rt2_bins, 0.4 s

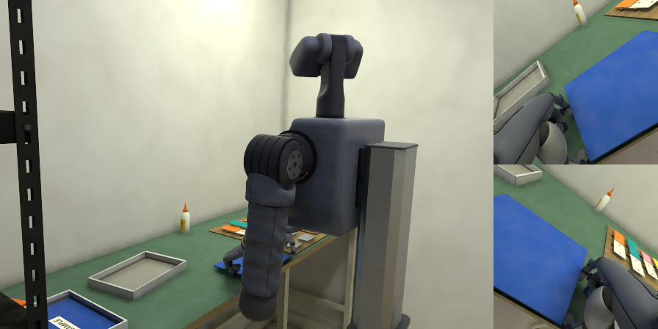R 369 -322 15, 0 9 -100, 100 2 0, 40, tips 14 10 116, 14 85 117, 6 44 74, -10 40 66, -21 39 60. L 367 -63 16, 0 -10 -100, -100 1 0, 39, tips 14 -10 115, 14 -84 116, 6 -44 74, -10 -40 67, -22 -39 59. Base. Camera -377 931 583, 59 -80 -15, -80 -60 3

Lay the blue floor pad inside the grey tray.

0 132 133 146 129 130 129 149 128 128 128 128 128 128 128 128 128 128 128 128 128 128 128 131 133 146 128 128 128 149 129 128 128 128 128 128 128 128 128 128 128 128 128 128 128 128 128 128
